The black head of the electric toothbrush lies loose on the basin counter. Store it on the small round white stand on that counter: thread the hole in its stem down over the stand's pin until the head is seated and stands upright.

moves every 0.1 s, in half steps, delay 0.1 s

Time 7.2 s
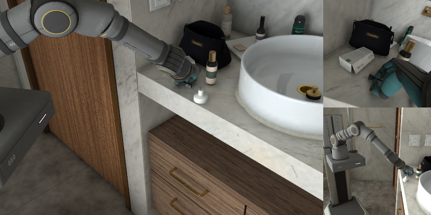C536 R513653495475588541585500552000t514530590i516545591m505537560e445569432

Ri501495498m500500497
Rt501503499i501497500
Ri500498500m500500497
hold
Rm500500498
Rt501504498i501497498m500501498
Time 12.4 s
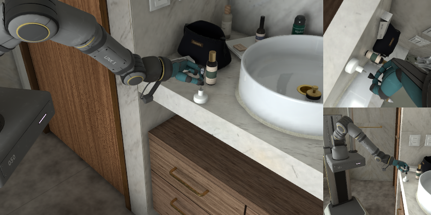C536 R526635471591537483521494598000t515531590i516544592m506537555e442562411

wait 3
R497502501498500496500
R495504504494500494500
R495508504494500494500
R496506502
hold
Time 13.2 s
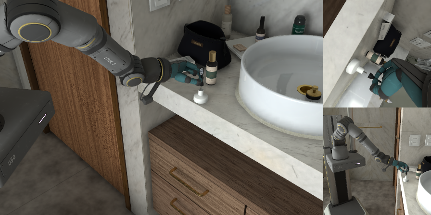C536 R526636471592534482521495598000t515531590i516544592m506537555e442562412

R499502497
hold
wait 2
R501500498
R501502498
R500504500
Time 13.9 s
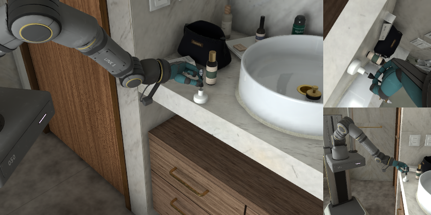C536 R526636471592533482521496598000t515531590i516544592m506537555e442563412

R500506500
R500506500
R501506498
hold
hold
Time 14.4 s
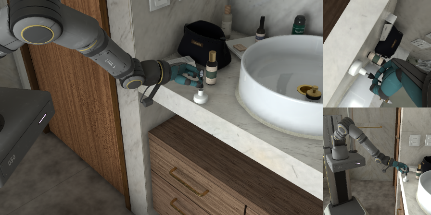C536 R526638471593533482521496598000t515531590i516544592m506537555e443564412

R498502499
hold
hold
Ri500496497
Rt501506497i501494496m500501499
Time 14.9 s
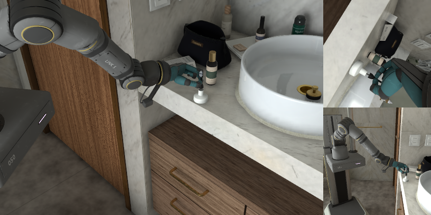C536 R526638471592533482521496598000t515531590i516544592m506537555e443564412

R501506498t502510495i502491494
R501510498t502512494i502488493
R501516498501500503500t503514492i503487491m500500499
R501518498
R498520499501500506500m500500499
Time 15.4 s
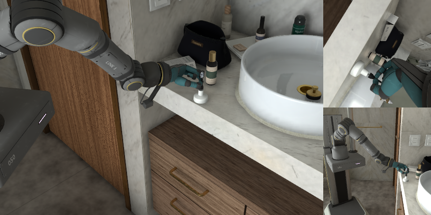C536 R526639471592534482521496598000t514532590i516544592m506538554e443565412

R498524499501500506500
R500526500501500506500
R500526500
R500528500
R501530498499500504500t504513493
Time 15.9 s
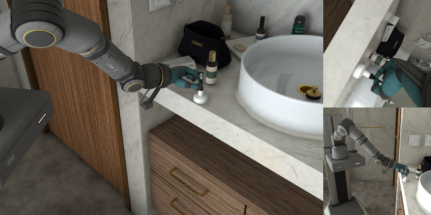C536 R526640471592535482521495598000t512532590i516545592m506538553e444566412

hold
hold
hold
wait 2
R500516500t506510495i503487492
R500508500t506508496i503489493
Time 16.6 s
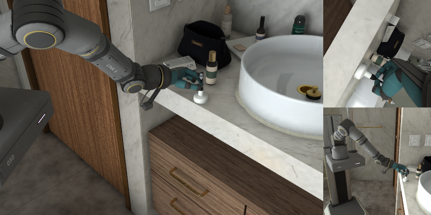C536 R526641471592536482521495598000t510532589i515546593m506538553e444566412

R500500500t505507497i502490494
R501492498t505506498i502491495
R501488498i502492495
R501488498t504505498i501493496
R499490497
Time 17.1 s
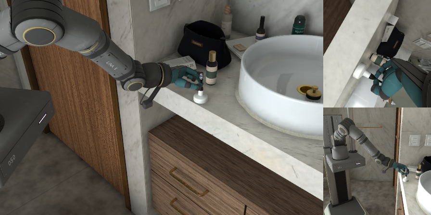C536 R526640471591537482521496598000t513531590i517545593m506538553e443565413

Rt501504498i500495497
Rt501502499i501497498
Rt500502499m500500502
R500498500i500498499m500499503
hold
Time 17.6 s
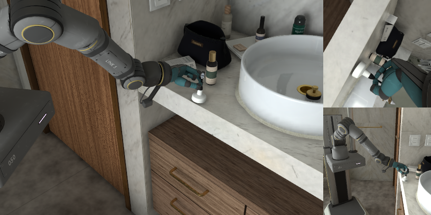C536 R526639471591537482521496598000t514531590i516544592m506538554e443564412

Rm500500502
hold
hold
R501504498
R499506497
R499506497t500501500i500499500
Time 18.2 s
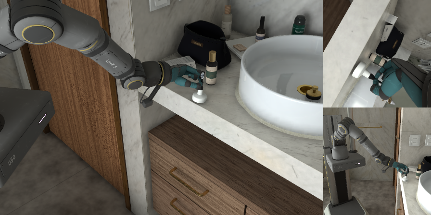C536 R526640471591537482521496598000t513531590i516544592m506537556e443564413

R498504499t500499500i500501500
Rt500498500i500501500
Rt501498500i500502500
Rt501497500i500503500
Rt500494500i499508499m500500501
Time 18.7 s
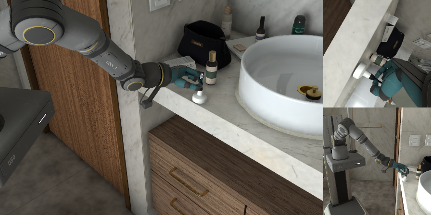C536 R526640471591537482521496598000t513529590i516546592m506537556e443564413

Rt500493500i499509499m500499503
Rm500499504
Rt501499500m500500504
hold
R490496501e497498493
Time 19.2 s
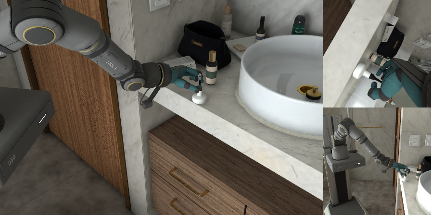C536 R526640471591537482521496598011t514523590i515555591m506537561e443564413

R479490503m500500501
R462482504
R450470503
R441456499
R434438495
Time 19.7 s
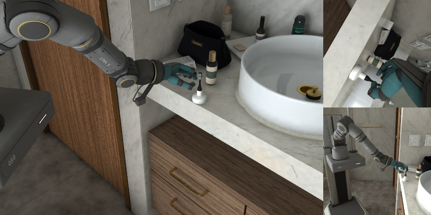C536 R520638472591537482521496598011t514523590i515556592m506537562e442562412

R432424491
R434420488
R444428487e430430497
R456442487
R472462491
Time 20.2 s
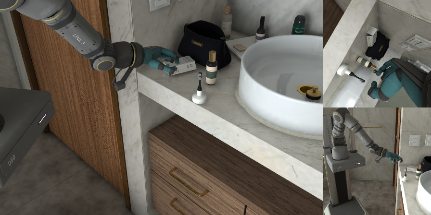C536 R509625471591537482521496598011t514523590i515556592m506537562e430547412

hold
hold
hold
hold
hold
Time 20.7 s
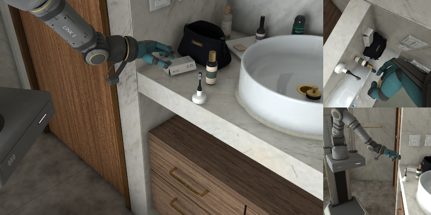C536 R505620470591537482521496598011t514523590i515556592m506537562e425543412

hold
hold
hold
hold
hold
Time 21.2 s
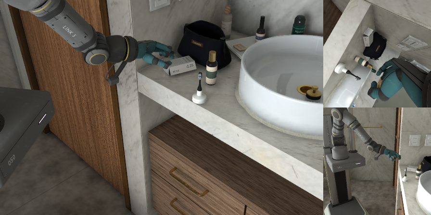C536 R505620470591537482521496598011t514523590i515556592m506537562e425543412

done
